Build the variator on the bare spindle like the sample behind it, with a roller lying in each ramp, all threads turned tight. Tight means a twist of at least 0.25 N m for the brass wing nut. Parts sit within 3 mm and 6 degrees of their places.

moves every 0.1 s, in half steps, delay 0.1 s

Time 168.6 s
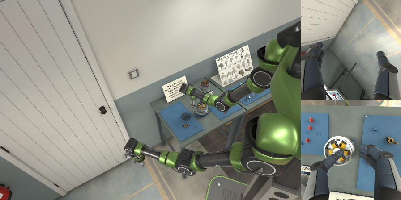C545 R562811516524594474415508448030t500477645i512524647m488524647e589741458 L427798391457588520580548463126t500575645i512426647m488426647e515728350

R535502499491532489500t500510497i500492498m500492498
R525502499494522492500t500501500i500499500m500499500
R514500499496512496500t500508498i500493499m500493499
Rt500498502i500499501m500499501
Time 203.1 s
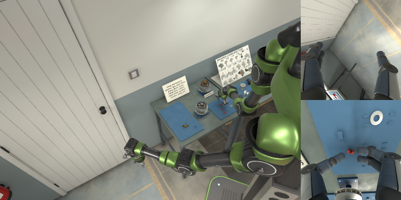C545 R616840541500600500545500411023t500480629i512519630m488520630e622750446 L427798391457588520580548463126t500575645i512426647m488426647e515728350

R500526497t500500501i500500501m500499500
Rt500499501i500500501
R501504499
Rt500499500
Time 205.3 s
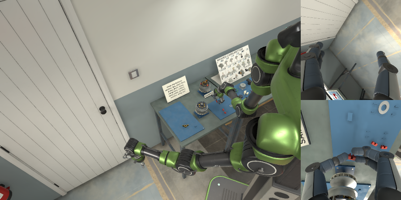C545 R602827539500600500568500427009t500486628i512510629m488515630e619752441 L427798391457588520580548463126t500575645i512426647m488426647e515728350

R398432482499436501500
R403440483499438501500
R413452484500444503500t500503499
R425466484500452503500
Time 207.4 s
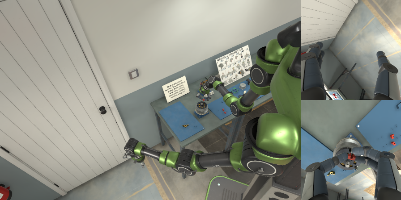C545 R574815534500600500598500483010t500485630i512511630m488515630e614750448 L427798391457588520580548463126t500575645i512426647m488426647e515728350

R503518497500494500500
R503516497
R503512500
R503510500
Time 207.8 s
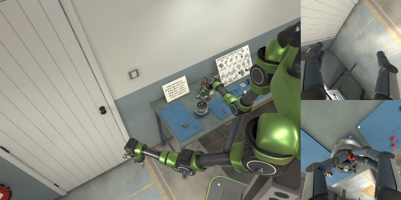C545 R574818534500600500599500485010t500485630i512511630m488514630e614750448 L427798391457588520580548463126t500575645i512426647m488426647e515728350

R501508499500500500500
R501506499
hold
hold
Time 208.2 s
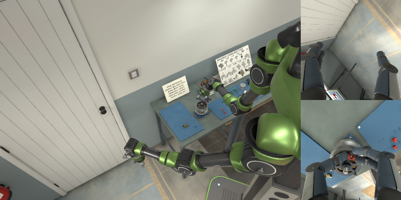C545 R574819534500600500599500485010t500485630i512511630m488514630e614749449 L427798391457588520580548463126t500575645i512426647m488426647e515728350

hold
Rt500501499m500498499
Rt500501500m500499500
Rt500498500i500502500m500502500
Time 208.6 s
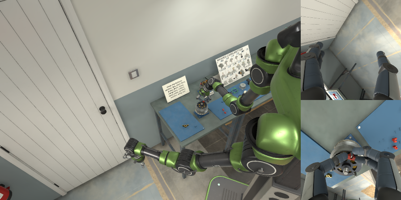C545 R574819534500600500599500485011t500485630i512511630m488515630e614749449 L427798391457588520580548463126t500575645i512426647m488426647e515728350

Rt500497500i500503500m500503500
Ri500503500
hold
R501490496i500503500m500499500
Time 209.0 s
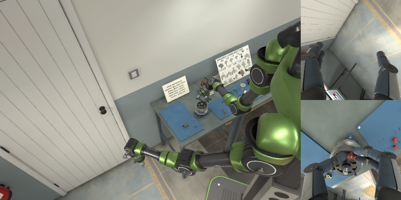C545 R574819534500600500599500485016t500482630i512514630m488517630e614749449 L427798391457588520580548463126t500575645i512426647m488426647e515728350

R501474496i500503501m500500501
R508462494500502500500
R519458490500504500500
R543470482500510500500
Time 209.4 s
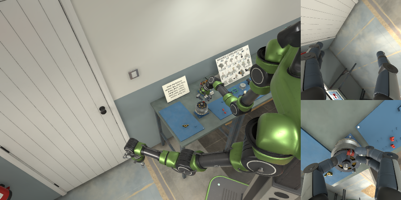C545 R576814533500600500599500484018t500482630i512516630m488517631e614750447 L427798391457588520580548463126t500575645i512426647m488426647e515728350

R569488473500516500500
R593512465500522500500
R607530459500526500500
R611542457500526500500
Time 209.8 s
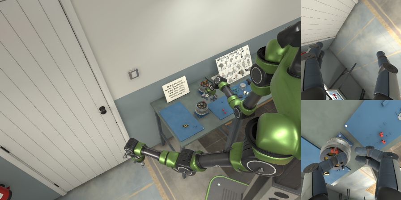C545 R590815528500600500596500472018t500482630i512517631m488517631e619752438 L427798391457588520580548463126t500575645i512426647m488426647e515728350

R609550456501526499500
R605556460501526499500
R600562460501526499500
R590562465501522499500
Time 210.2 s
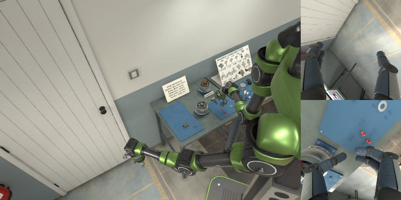C545 R609825521500600500590500457018t500482630i512517631m488517631e621753428 L427798391457588520580548463126t500575645i512426647m488426647e515728350

R575558470501518499500
R553548480500512500500
R532536485
R515524492
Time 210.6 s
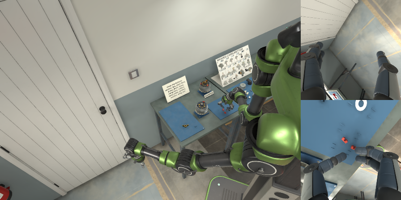C545 R620834517499600500586501449018t500482630i512517631m488517631e621753426 L427798391457588520580548463126t500575645i512426647m488426647e515728350

R507510495501502499500
hold
R501498499
hold
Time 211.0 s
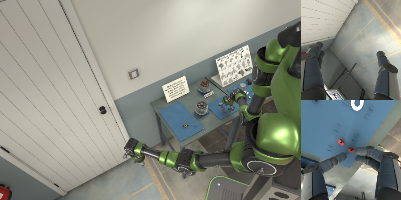C545 R621836517500600501586500449018t500482630i512517631m488517631e621753426 L427798391457588520580548463126t500575645i512426647m488426647e515728350

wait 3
R501512499t500498500i500502500m500502500
R500524497
R501534496497500500500i500502500
R501536499
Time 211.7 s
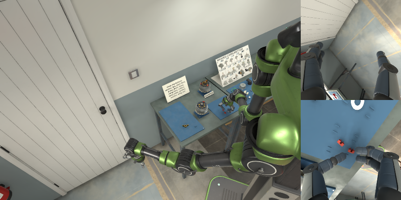C545 R620839516500600500586500449021t500480630i512518631m488519631e622753428 L427798391457588520580548463126t500575645i512426647m488426647e515728350

R501534499500500500500
R501528499
hold
R501504499
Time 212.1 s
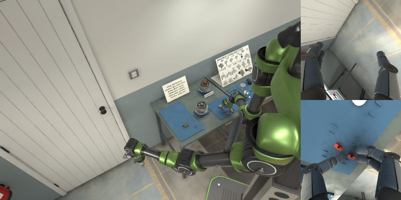C545 R620845516500600500586500449022t500480630i512519631m488519631e622753430 L427798391457588520580548463126t500575645i512426647m488426647e515728350

hold
hold
Rt500505500i500495500m500494500
hold
Rt500505500i500495500
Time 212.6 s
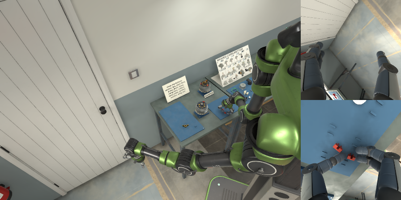C545 R620845516500600500586500449018t500482630i512517631m488517631e622753430 L427798391457588520580548463126t500575645i512426647m488426647e515728350

Rt500502499i500499499m500498499
Rt500503498i500499499m500498498
Rt500505496i500498498m500496497
R501494499t500505497i500497499
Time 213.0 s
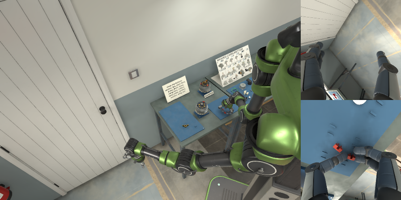C545 R620845516500600500586500449013t500485629i512514630m488515631e622753430 L427798391457588520580548463126t500575645i512426647m488426647e515728350

R501482499i500497499m500495498
R500470497503494500500
R496460496503482500500m500494498
R486456495503458500500
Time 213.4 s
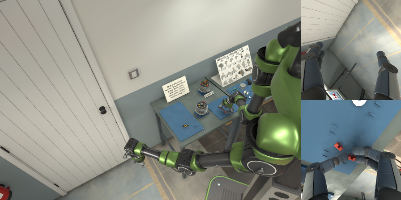C545 R620842516500600501587500450010t500486628i512511629m488515631e622753428 L427798391457588520580548463126t500575645i512426647m488426647e515728350

R474452499503426500500i500499500m500494497
R466452499501400499500
R459456498501384499500
R456460498500378497500
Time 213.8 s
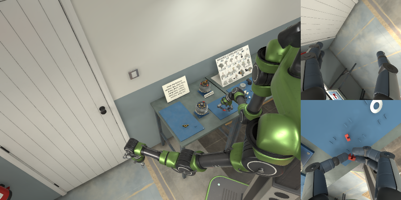C545 R616833516501600503600499495009t500486628i512510629m488515631e622753433 L427798391457588520580548463126t500575645i512426647m488426647e515728350

R454464497500374497500
R457466497508374497500
R457470494521376495500
R458472492532380494500
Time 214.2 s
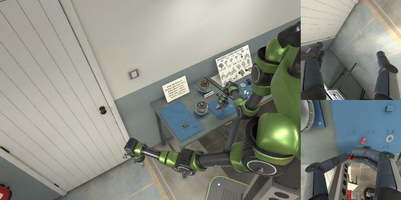C545 R608827516500600507574495567009t500486628i512510629m488515631e621752439 L427798392457588520580548463126t500575645i512426647m488426647e515728350

R458474490539382489500
R460474491537384485500
R458476492531386480500t500503500
R460478497523388475500
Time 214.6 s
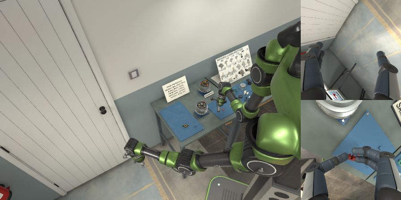C545 R600823516494596528510473596009t500486628i512510629m488515631e619753432 L427798391457588520580548463126t500575645i512426647m488426647e515728350

R460480497514390472500
R460480499505390470500m500494497
R460480499498390466500t500503499m500495498
R459478501488388465500t500502499i500501501
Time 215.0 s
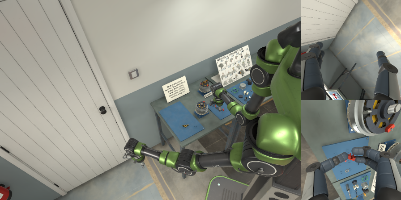C545 R592819516490595530443470576009t500486629i512510629m488515631e617753431 L427798391457588520580548463126t500575645i512426647m488426647e515728350

R459480498477384466500
R457480500471382469500
R457482500471380472500t500502499i500501500m500496498
R459482498479380479500
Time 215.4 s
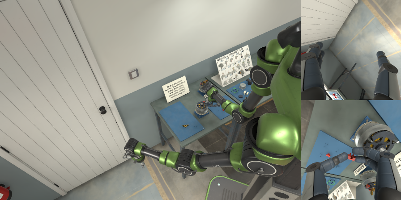C545 R585816515495599511402492519010t500486630i512511630m488515631e612752438 L427798391457588520580548463126t500575645i512426647m488426647e515728350

R459484498489380485500
R464488495495388493500
R470490495497402497500m500495498
R476494497497424497500
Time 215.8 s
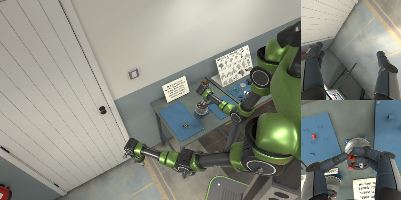C545 R577814515500600501414500450010t500486630i512512629m488515631e612752434 L427799391457588520580548463126t500575645i512426647m488426647e515728350

R483498498499448499500
R490502499500470500500
hold
R500500497
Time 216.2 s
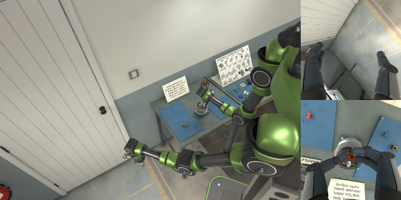C545 R574813515501600500433500425010t500485630i512512629m488515631e614753432 L427798391457588520580548463126t500575645i512426647m488426647e515728350

hold
R503498497500500500500
hold
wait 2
R501504499499492501500
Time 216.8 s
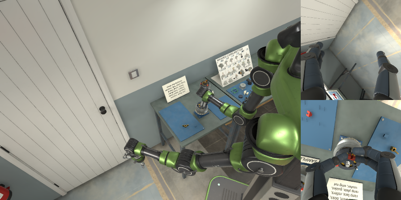C545 R574814515500600500434500425010t500485630i512512629m488515631e614753432 L427798391457588520580548463126t500575645i512426647m488426647e515728350

R501512499497484500500
R503516497497482500500
R503518497
R501516496
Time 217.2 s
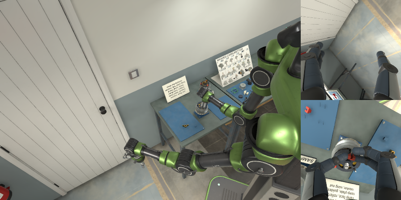C545 R574816515500600499441499419010t500485630i512512629m488515631e614753431 L427798391457588520580548463126t500575645i512426647m488426647e515728350

R503514494500498500500
R501510496
R503510497
hold
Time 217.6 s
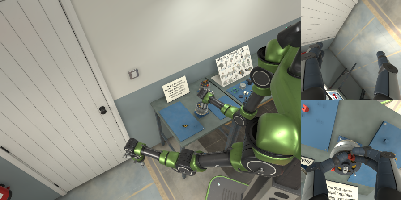C545 R574819514500600499442499419010t500485630i512512629m488515631e614753431 L427798391457588520580548463126t500575645i512426647m488426647e515728350

hold
hold
Rt500502499m500497499
Rt500501500m500499500
Rt500499500i500501500m500501500
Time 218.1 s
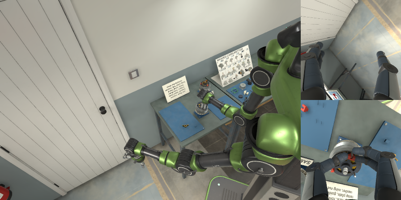C545 R575819514500600499442499419011t500485630i512512629m488515631e614753431 L427798391457588520580548463126t500575645i512426647m488426647e515728350

Rt500498500i500502500m500502500
Rt500497500i500503500m500503500
Ri500503500
Rm500501500
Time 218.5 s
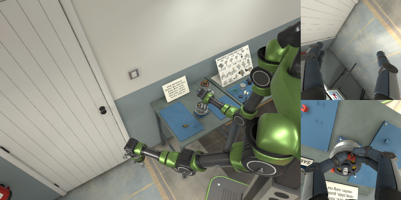C545 R575819514500600499442499419015t500483630i512513629m488517631e614753431 L427798391457588520580548463126t500575645i512426647m488426647e515728350

Ri500502501
R501496499i500502501
R501482499m500499499
R503466500500504500500
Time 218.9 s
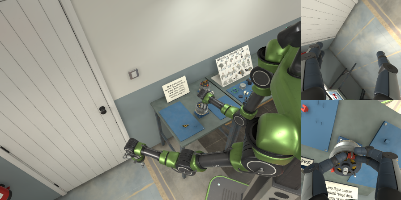C545 R575818514500600499442499419018t500482630i512516630m488518631e615753431 L427798391457588520580548463126t500575645i512426647m488426647e515728350

R513460501500522500500
R526462504500546500500
R546478509500578500500
R562494512500602500500
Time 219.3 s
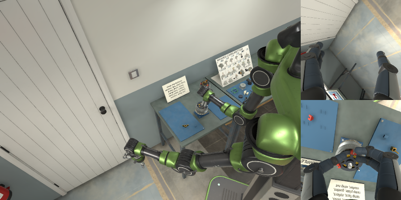C545 R578812515500600499423499436018t500482630i512516630m488517631e614753433 L427798391457588520580548463126t500575645i512426647m488426647e515728350

R572512513499620499500
R572520516500626500500
R571530529504626501500
R568536541510624506500
